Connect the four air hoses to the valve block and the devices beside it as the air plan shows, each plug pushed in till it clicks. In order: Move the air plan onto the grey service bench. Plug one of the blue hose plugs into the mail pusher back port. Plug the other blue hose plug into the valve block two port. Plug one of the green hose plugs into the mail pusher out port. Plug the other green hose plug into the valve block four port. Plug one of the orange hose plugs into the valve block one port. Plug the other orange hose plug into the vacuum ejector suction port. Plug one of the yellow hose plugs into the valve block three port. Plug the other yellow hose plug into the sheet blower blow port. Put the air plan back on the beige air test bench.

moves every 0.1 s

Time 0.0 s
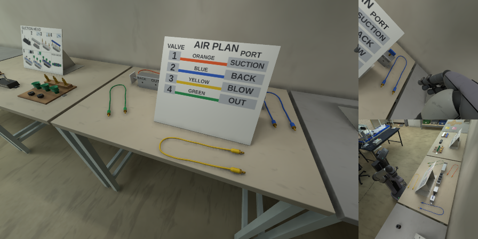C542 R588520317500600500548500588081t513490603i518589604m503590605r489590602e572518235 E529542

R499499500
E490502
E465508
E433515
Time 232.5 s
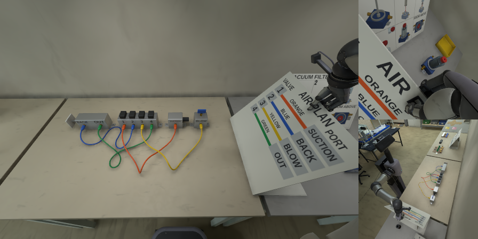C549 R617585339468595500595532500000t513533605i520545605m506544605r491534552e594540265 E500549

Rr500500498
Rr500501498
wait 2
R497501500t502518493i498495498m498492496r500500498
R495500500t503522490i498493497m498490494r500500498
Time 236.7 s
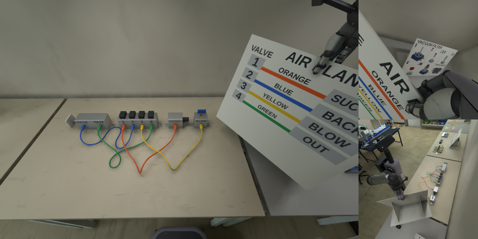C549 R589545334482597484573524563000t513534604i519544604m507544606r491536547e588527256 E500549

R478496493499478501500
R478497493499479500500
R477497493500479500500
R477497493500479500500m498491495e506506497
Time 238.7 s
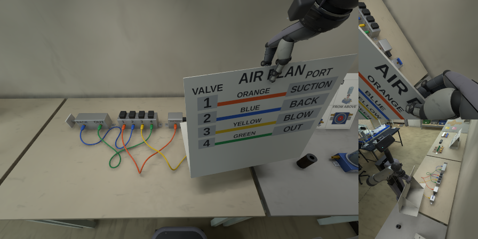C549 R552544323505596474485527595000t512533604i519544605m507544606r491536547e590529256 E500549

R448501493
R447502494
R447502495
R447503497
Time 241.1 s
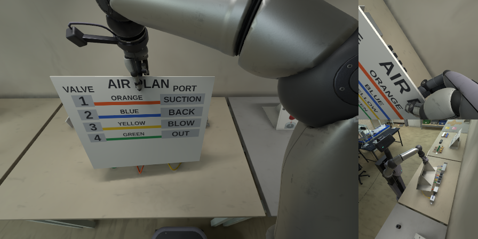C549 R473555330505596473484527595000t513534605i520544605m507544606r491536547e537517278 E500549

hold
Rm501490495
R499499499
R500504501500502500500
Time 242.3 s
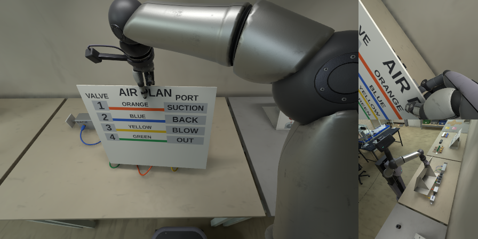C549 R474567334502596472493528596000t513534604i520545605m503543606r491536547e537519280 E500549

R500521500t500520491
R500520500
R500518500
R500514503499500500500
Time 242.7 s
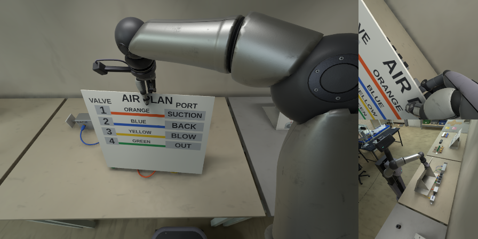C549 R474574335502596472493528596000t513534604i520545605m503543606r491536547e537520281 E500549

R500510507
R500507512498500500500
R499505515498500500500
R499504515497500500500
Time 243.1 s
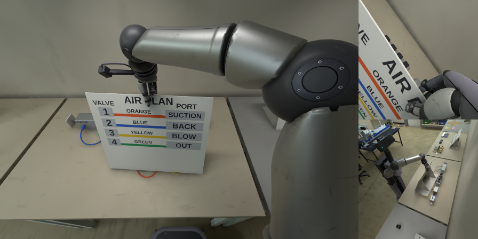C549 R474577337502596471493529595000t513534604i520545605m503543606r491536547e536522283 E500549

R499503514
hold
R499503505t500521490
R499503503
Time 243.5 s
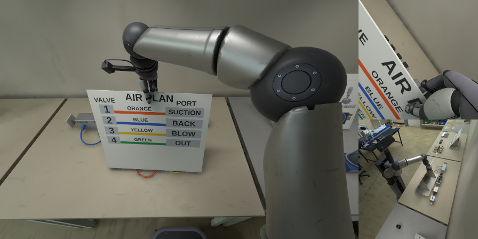C549 R474577342502595469493531595000t512533605i520544605m503542605r491536547e534525286 E500549

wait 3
R498502500t500512496i499496499m501495498
R498500500t500501500i500500501m500499500
R498500499500500499500t500499500i500502500m500502500
R498500500t500498500i500503500m499503500
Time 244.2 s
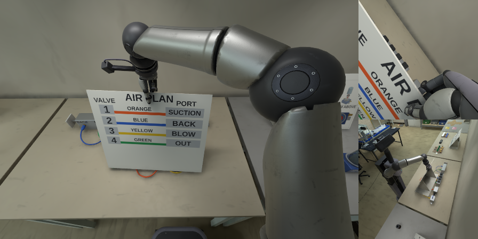C549 R474577342502595469493531595001t512530605i520544605m503542606r491536547e534525286 E500549

Rt500498499i500505500m499505500
R499498500t501494499i500509500m499510500r500499502
R500493502t501486498i500516500m500518500r500498505
R500486504t502476498i500523500m501524500r500498506e498503502
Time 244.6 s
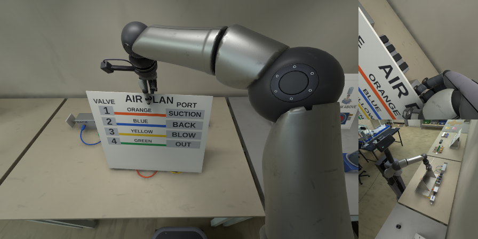C549 R474577342502595469493531595017t512523605i520553605m502552605r491535549e534525286 E500549

R500476508t501472499i500527500m502526500r500499505
R500466510t500476500i500526500m502528500r500500504
R500455508t500482499i500518500m502521500
R501449502r500500502
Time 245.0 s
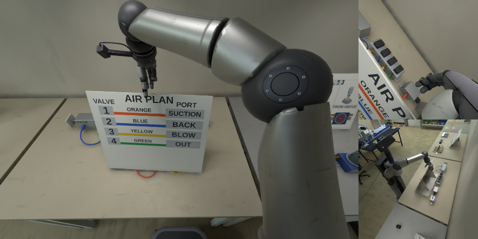C549 R474567345502595469493531595079t513493604i520584605m504584606r491534555e531525286 E500549

R500451486t500496499i500505499m501505499
R501457471
R500467461e513479481
R501475461
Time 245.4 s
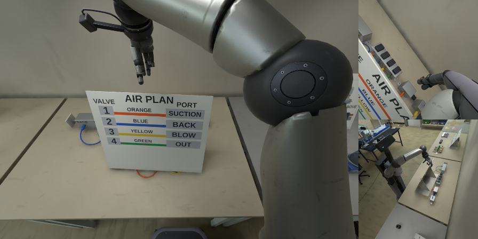C549 R474553338502595469493531595081t513489603i520589604m505589605r491534555e531521281 E500549

R500482467
R500488475
R499493485
hold
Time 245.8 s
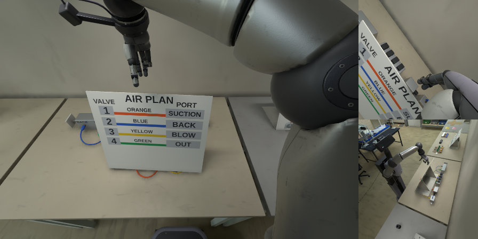C549 R474549329502595469493531595081t513489603i520589604m505589605r491534555e534516277 E500549

hold
hold
hold
hold
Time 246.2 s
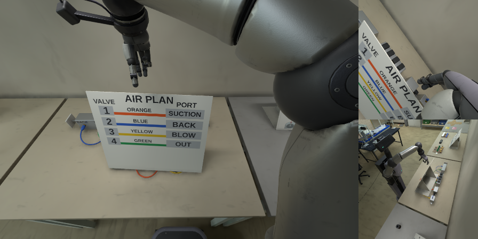C549 R474548329502595469493531595081t513489603i520589604m505589605r491534555e534516276 E500549

hold
R500500499
hold
R500500499
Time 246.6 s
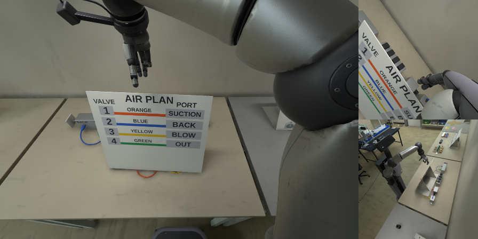C549 R474548329502595469493531595081t513489603i520589604m505589605r491534555e535516276 E500549

hold
hold
hold
hold
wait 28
done
